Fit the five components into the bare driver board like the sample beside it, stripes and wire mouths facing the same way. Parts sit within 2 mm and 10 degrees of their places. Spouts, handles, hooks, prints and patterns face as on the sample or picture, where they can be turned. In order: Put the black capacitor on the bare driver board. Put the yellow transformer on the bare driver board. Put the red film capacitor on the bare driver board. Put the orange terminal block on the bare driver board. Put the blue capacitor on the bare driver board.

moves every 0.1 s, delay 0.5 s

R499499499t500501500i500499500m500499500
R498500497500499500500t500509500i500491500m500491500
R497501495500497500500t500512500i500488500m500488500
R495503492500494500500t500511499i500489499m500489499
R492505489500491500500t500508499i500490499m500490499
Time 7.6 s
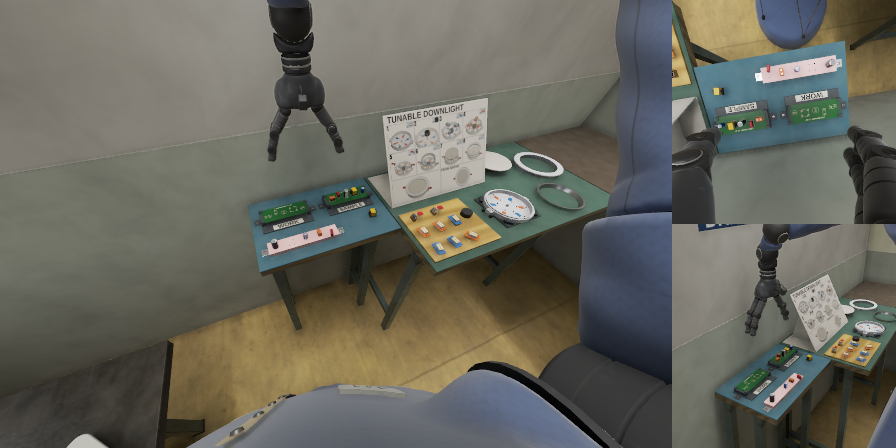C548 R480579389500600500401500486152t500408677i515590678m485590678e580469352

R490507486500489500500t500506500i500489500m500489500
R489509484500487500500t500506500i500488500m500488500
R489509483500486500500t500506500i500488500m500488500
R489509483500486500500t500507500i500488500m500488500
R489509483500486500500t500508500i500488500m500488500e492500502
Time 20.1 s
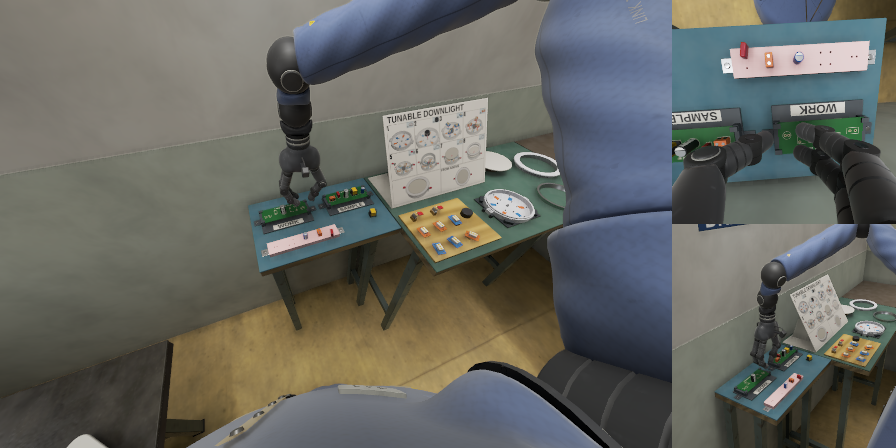C548 R480618386497600501406498466025t500475676i515524678m485523678e581490365

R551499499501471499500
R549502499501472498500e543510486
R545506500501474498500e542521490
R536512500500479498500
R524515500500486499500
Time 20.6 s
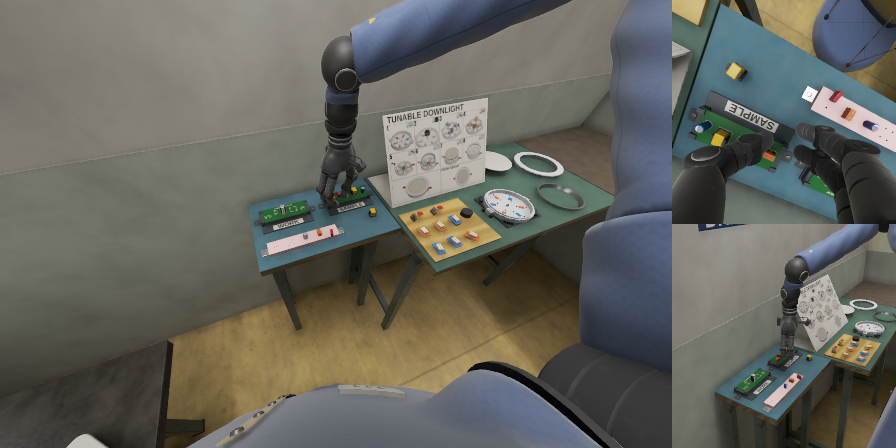C548 R507618386498600500436499423026t500475676i515524678m485523678e603486356

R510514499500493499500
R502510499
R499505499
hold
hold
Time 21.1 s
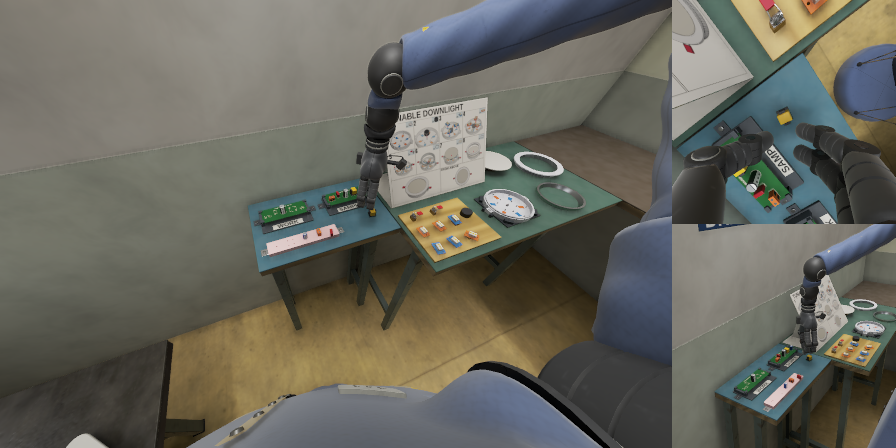C548 R528623386499600501473500404026t500475676i515524678m485523678e621493350

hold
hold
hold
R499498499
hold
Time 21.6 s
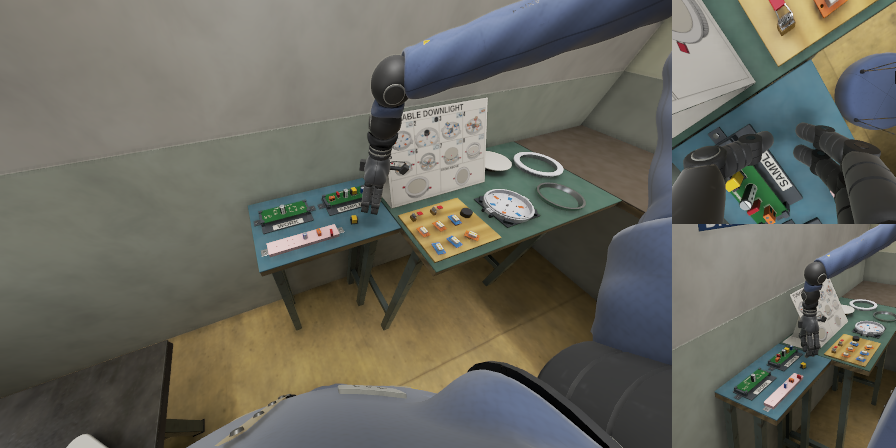C548 R529626386500600500475500403026t500475676i515524678m485523678e621494351

R499498499
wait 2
R494495497
R489492494500501500500
R482494489500503500500
R476498486500504500500e482497508
R473500485500504500500
R473500486500504500500
R480502488500503500500
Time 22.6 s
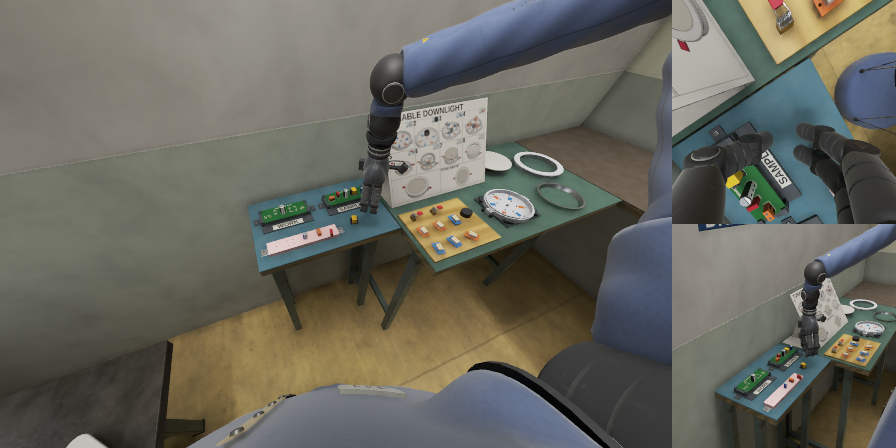C548 R527625385500600500474500403026t500475676i515524678m485523678e620493351

R486503492500502500500
R493503495
R497502498
hold
hold
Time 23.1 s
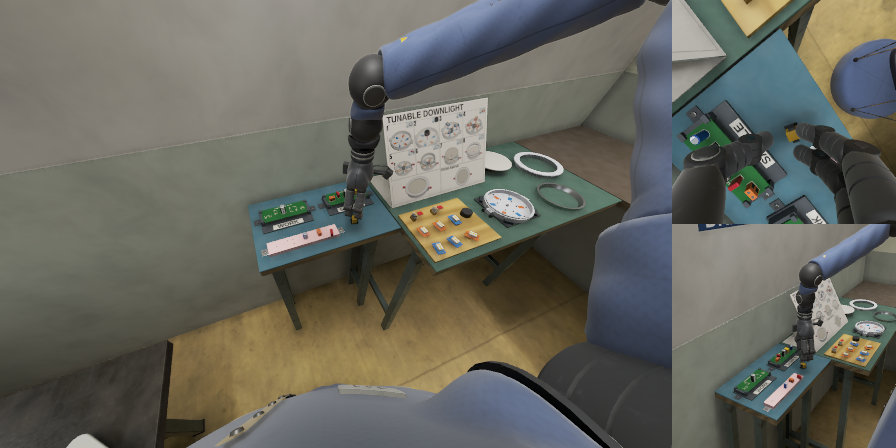C548 R515625379500600501468501405026t500475676i515524678m485523678e610492356

hold
R499502498500498500500
R499507497500497500500
R499510498
R499510499
R499508499
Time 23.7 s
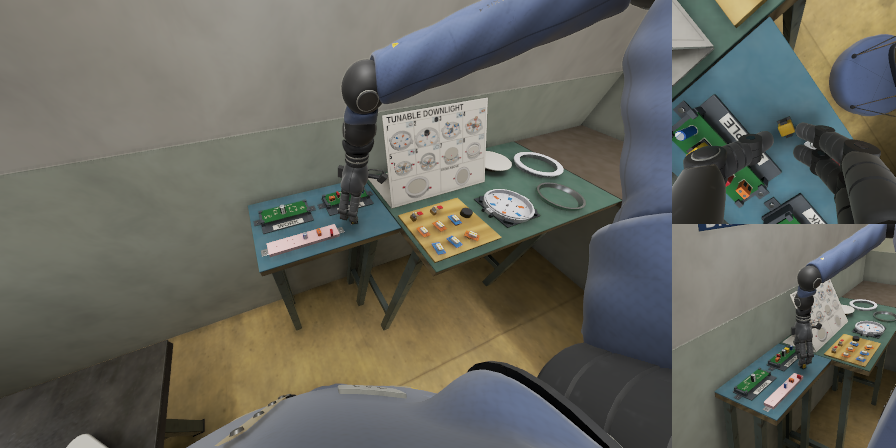C548 R514626378500600501467501406026t500475676i515524678m485523678e609493357

R499505498
R499502499
hold
hold
hold
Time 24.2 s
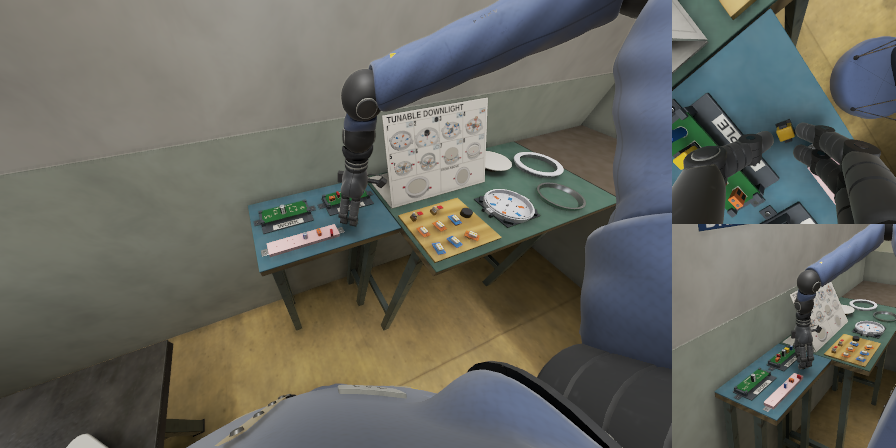C548 R514631377500600500469500405026t500475676i515524678m485523678e608496359

Rt500505500i500494500m500495500
R500498499500499499500
Rt500505500i500494500m500495500e499498500
Rt500505500i500494500m500495500
Rt500499500i500499500m500495500
Rt500499500m500495500
Rm500495500
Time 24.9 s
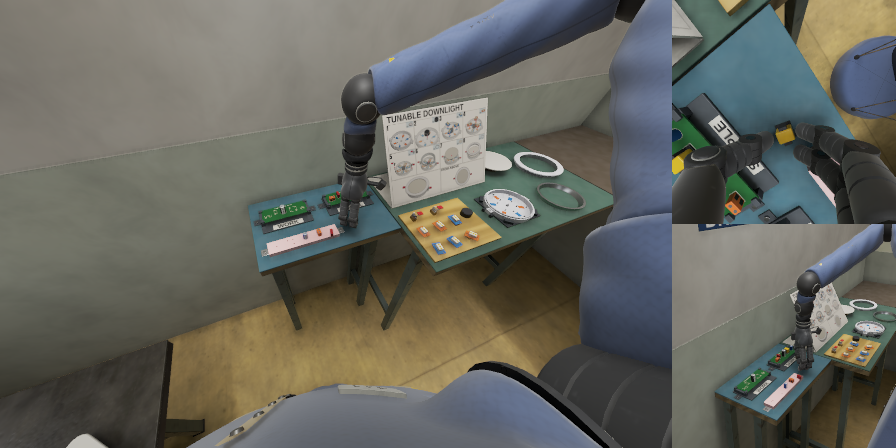C548 R514632377500600500470500405021t500478677i515521678m485521678e608496359

Ri500499499m500495500
Rm500495500
Rt500501499i500498499m500499499
Rt500504499i500496499m500499499
Rt500507497i500494498m500497498
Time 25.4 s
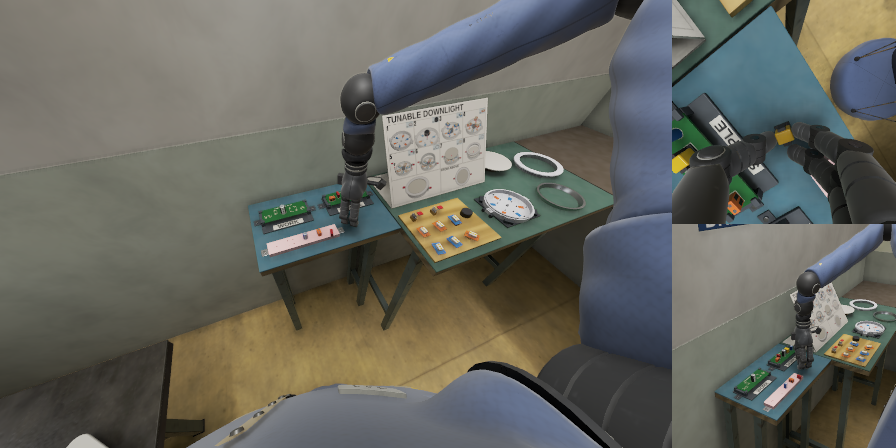C548 R514632377501600500470501405014t500479677i515519679m485514678e607496359

Rt500508497i500493497m500496498
Ri500492498
hold
hold
Ri500491497
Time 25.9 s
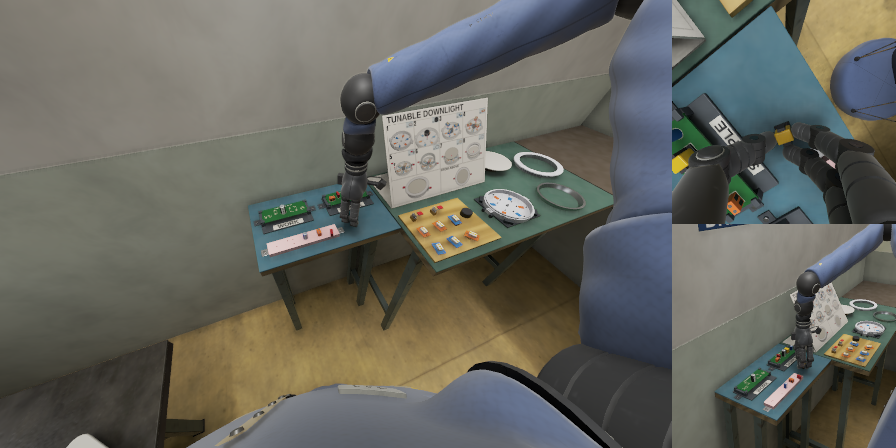C548 R514632377501600500470501405011t500480676i515518678m485509677e607496359

Rt500505499
hold
hold
hold
R499492499
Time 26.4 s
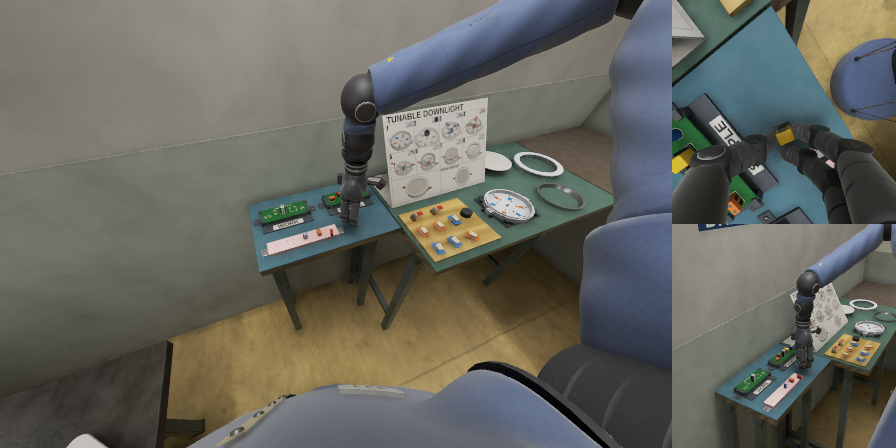C548 R514632377501600500470501405007t500482675i515518679m485506676e607496359

R498485499500499500500
R495479499500494500500
R492477499500486500500e497485494
R486480501501474500500e490484496
R482486503501465500500e484486499
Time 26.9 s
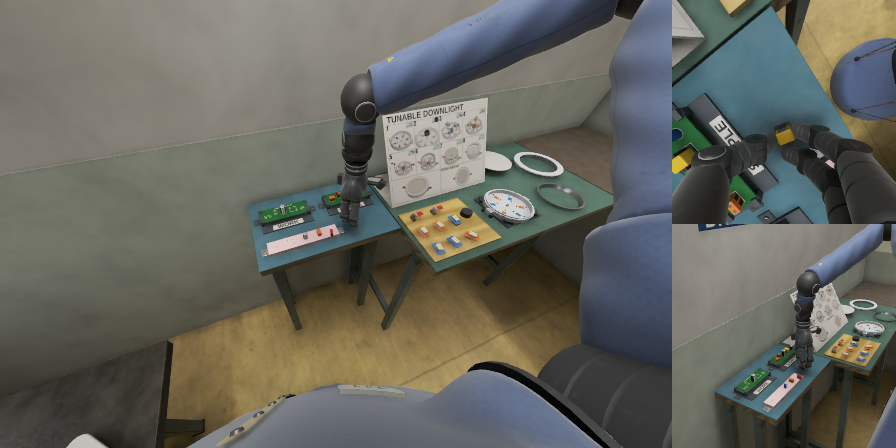C548 R514632377501600500470501405007t500482676i515518679m485506676e607495359

R479493503500460500500
R478497503500458499500
R478499503501456500500e477493504
R478498503501456500500
R478498503501457500500
